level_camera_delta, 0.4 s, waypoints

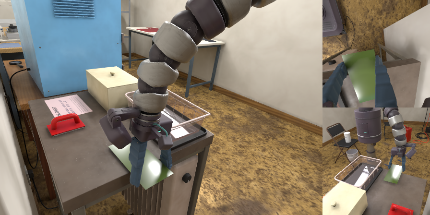R -35 431 398, -10 99 -10, -76 -14 -63, 99. Camera 439, 3 46 89, 100 -8 0

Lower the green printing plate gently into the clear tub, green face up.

R472378560500502500493
